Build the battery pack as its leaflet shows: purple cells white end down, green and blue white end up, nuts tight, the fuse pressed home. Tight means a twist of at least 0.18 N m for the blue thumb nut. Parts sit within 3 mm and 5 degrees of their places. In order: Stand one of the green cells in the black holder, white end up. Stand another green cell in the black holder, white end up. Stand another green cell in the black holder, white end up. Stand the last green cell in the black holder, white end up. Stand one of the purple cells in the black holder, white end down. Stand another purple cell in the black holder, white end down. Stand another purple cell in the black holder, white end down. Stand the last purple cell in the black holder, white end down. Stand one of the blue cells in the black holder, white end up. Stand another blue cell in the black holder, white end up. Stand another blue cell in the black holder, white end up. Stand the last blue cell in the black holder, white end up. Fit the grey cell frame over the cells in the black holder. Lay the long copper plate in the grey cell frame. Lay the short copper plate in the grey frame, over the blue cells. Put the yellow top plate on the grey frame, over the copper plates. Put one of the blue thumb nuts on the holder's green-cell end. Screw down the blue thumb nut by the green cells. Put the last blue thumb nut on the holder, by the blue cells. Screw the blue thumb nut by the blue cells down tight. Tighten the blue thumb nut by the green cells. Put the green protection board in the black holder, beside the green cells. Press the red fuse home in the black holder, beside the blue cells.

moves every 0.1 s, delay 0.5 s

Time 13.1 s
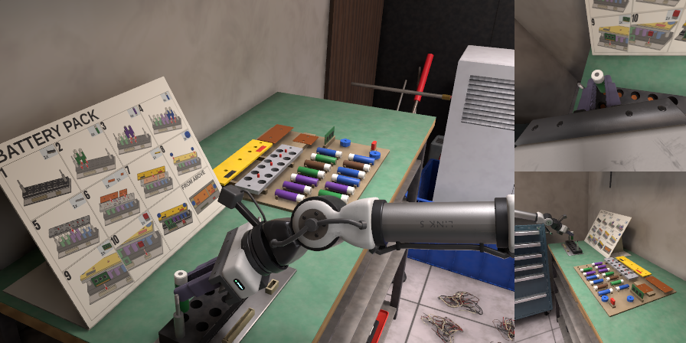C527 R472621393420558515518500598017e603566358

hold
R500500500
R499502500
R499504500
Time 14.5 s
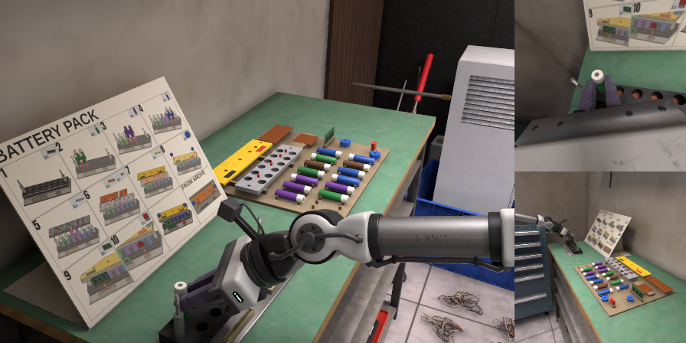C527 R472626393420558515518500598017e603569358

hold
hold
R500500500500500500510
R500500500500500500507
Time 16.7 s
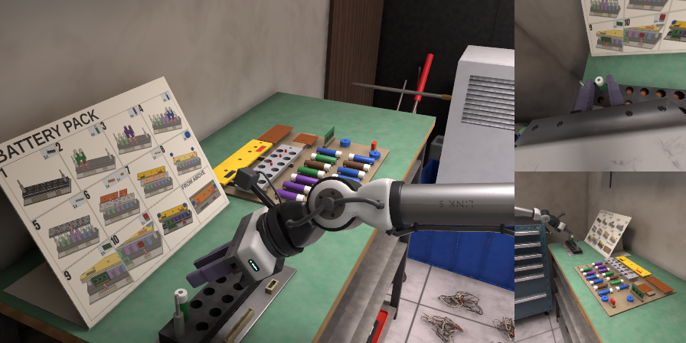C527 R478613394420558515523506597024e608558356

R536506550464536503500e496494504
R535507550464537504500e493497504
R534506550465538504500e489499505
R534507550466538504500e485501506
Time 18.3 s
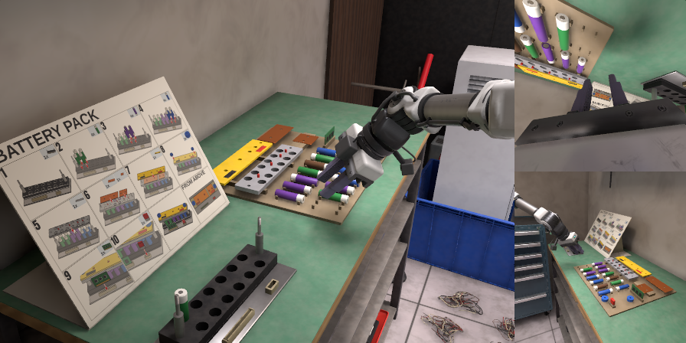C527 R534620469444579526497529404031e589543372

R501512501
hold
R500502500
hold
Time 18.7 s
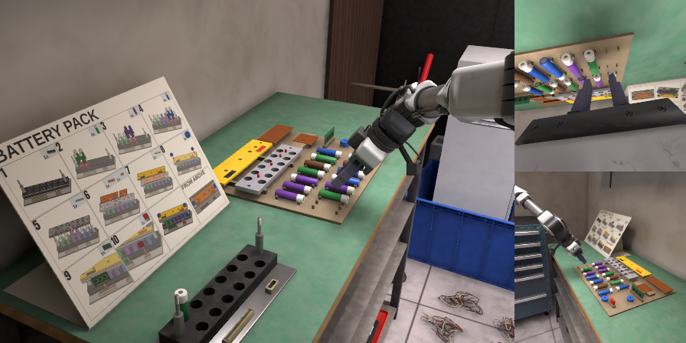C527 R543625483449582527457502410031e578542384

hold
hold
hold
R499501501
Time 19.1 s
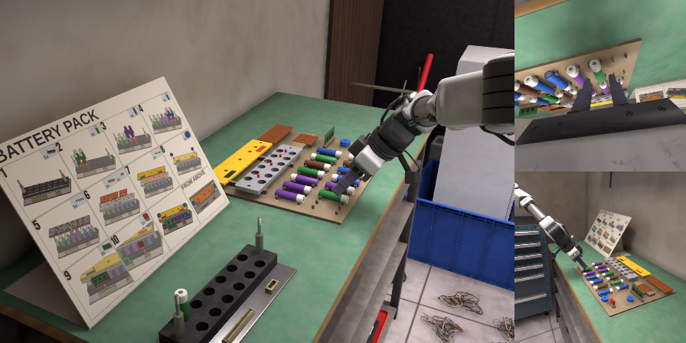C527 R544630484449582526453499412031e575545386

R499502503
R499505503
R500509502
R500512500
R501513500
R500510500
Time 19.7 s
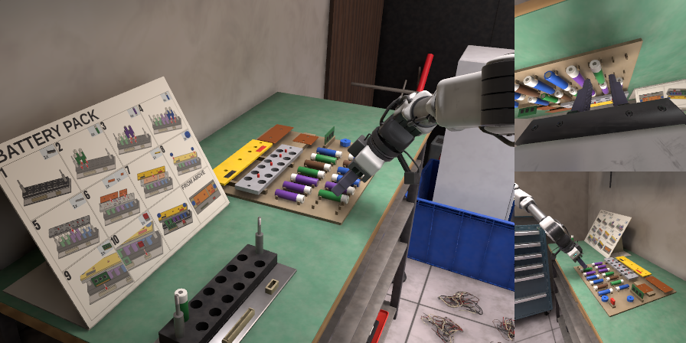C527 R544630484449582526453500412031e575545386

R500506500
hold
hold
R500500500500500499478
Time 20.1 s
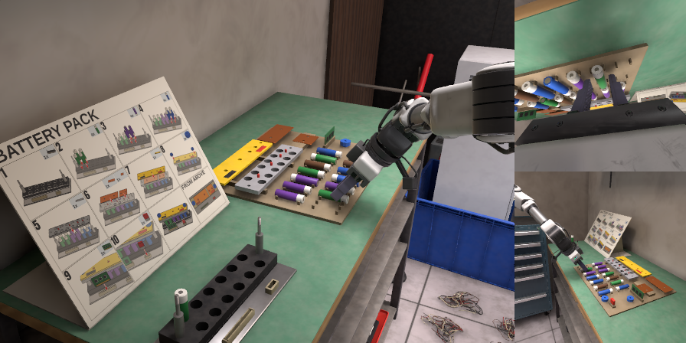C527 R544634485449582526453500412031e573548387

hold
R500500500500500500500
hold
hold
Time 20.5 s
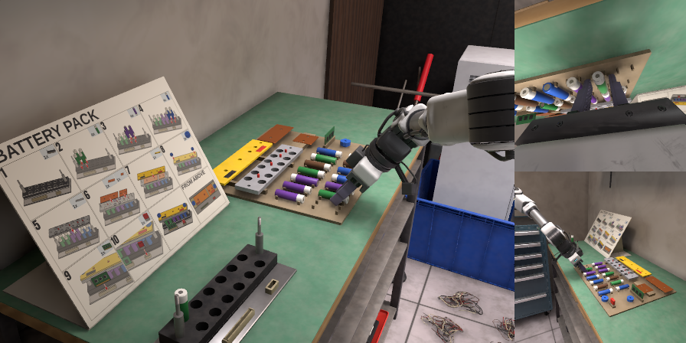C527 R544636485449582526453500412031e572550387

hold
hold
hold
R500499500
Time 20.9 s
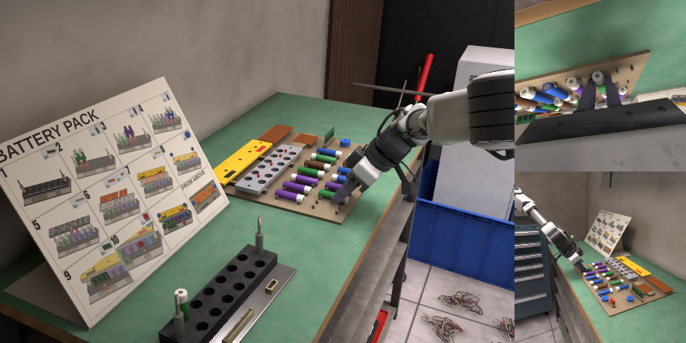C527 R544636485449582526453500411017e572550387

R500497500
R500492500
R500487500
R500481500
R500477500
R497476499501497499500e507493496
R492477496501492497500e505503493
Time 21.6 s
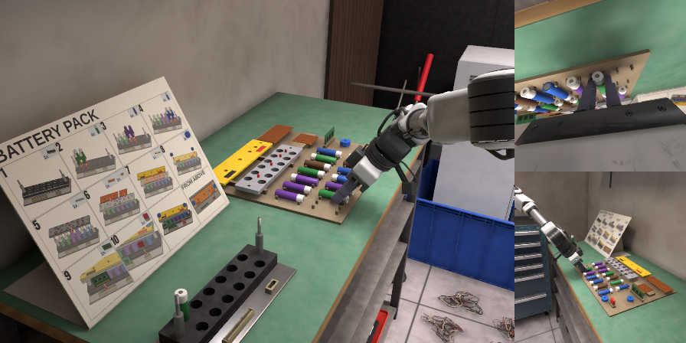C527 R544636485450582526453500412017e572550387

R484480491501483494500e501502498
R477481486502474492500
R471482481502465493500
R467482477502460494500
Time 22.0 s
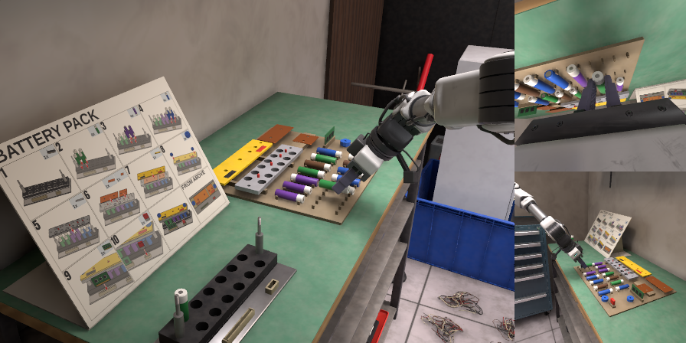C527 R544629485450582526453500412017e575543387

R467483474503457497500
R468485472504457500500
R470486471504459504500e493503509
R472488470504460506500e492515503
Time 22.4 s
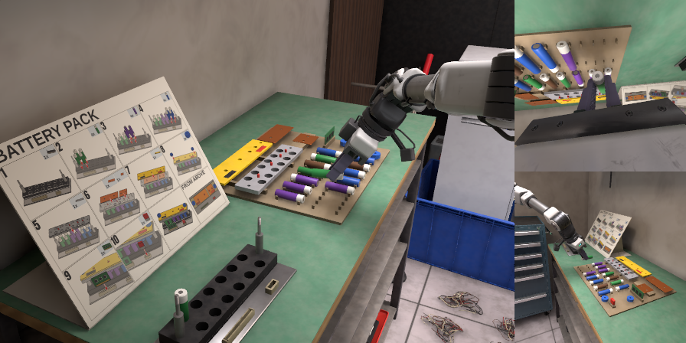C527 R538620482451586517475504403017e576543386

R474490469505462509500e494514501
R476491469505463512500e497506501
R478492468506465514500
R479493468507467515500
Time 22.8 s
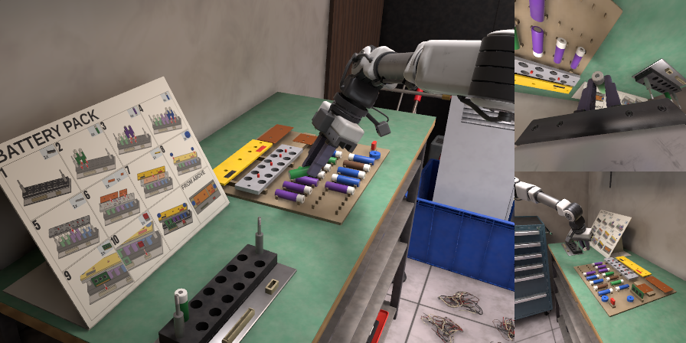C527 R524614471453588491533508406017e573540391

R480494467509469517500
R481495467510471518500
R482497467512472519500e508505486
R482498467514473520500e509505486
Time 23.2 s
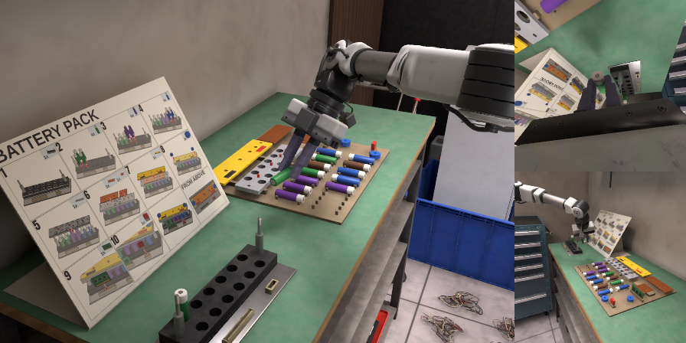C527 R513609459454584471576521438017e571544392

R482498467516475521500e512510481
R483499467517477522500
R483500467520478522500
R483500467522479522500
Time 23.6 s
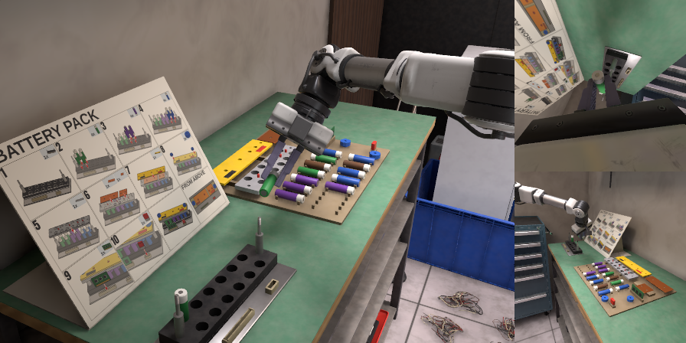C527 R504607446451577460587545480017e572546389

R483500466524480521500
R482501467526481521500
R481501467530482521500
R481501468532483521500
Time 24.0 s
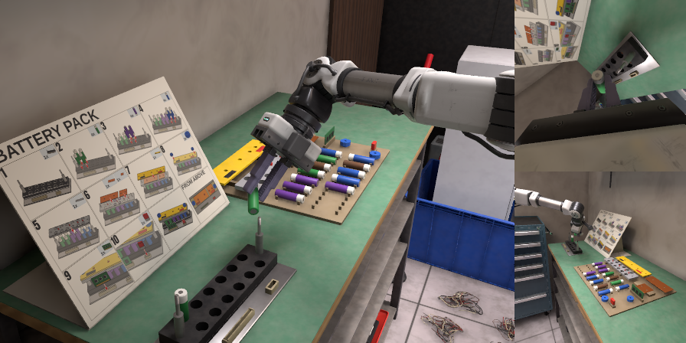C527 R497606432445572457570568523017e577550382

R481500468535484520500
R481500470536486518500
R482502473533488516500
R484505479528491513500
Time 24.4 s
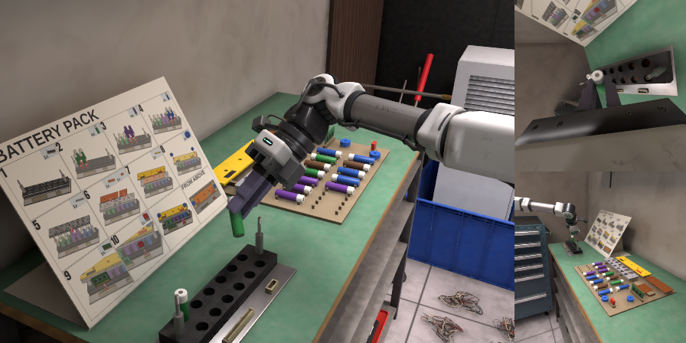C527 R489606419436568464536568564017e585561371

R489512486520494508500
R494518492513497505500
R497525496
R499529499502500501500
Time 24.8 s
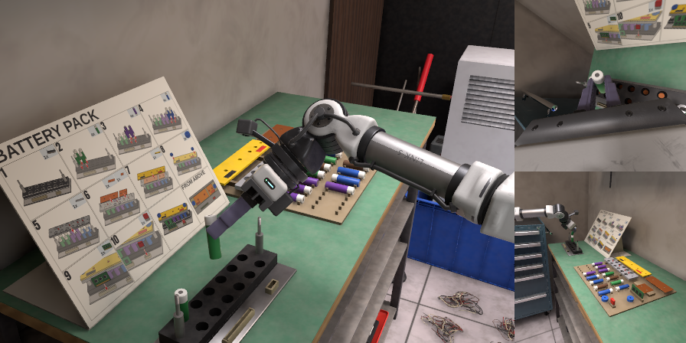C527 R481606406425563480503533594017e596579363

R500527500
R500521500
R500512500
R500505500
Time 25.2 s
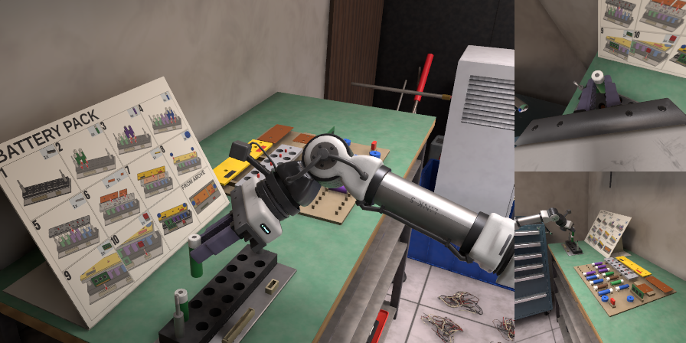C527 R476611400419558491491502600017e602593362

R500502500
hold
hold
hold
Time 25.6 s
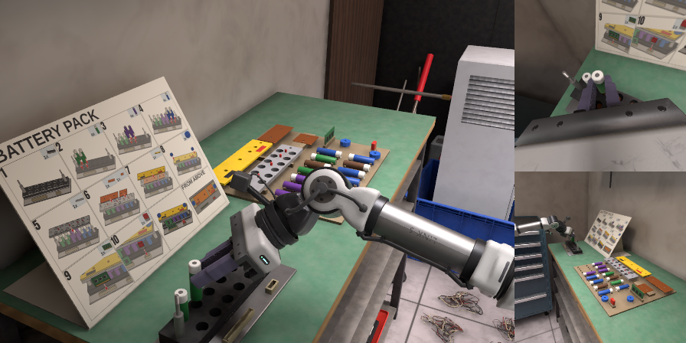C527 R476621400418557493491500600017e604600364

hold
R500501500
R499502501
R499503501
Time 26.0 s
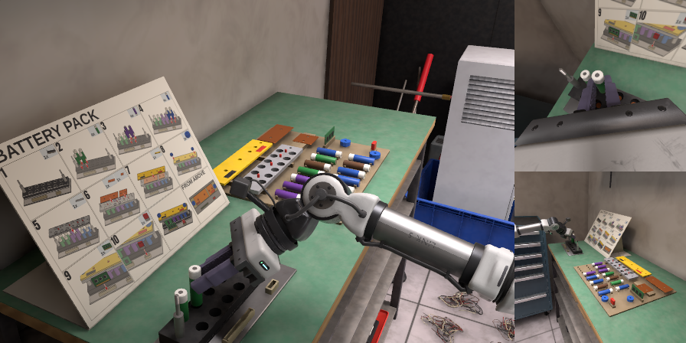C527 R476623400418557493491500600017e604601364

R500504501
R500505501
R500506500
R500506500
R500506500
R500505500
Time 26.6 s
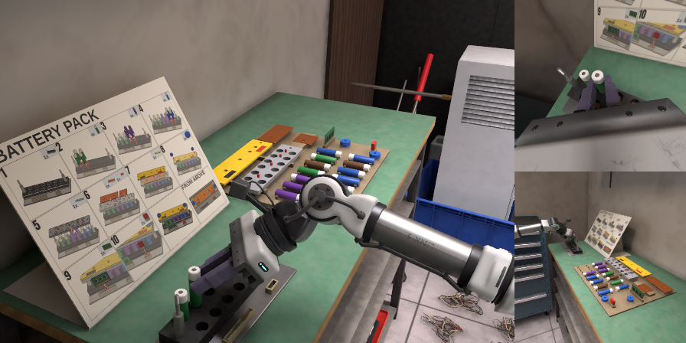C527 R475624400418557492491500600017e604601364

R500506500
R500506500
R500504500
R500503500
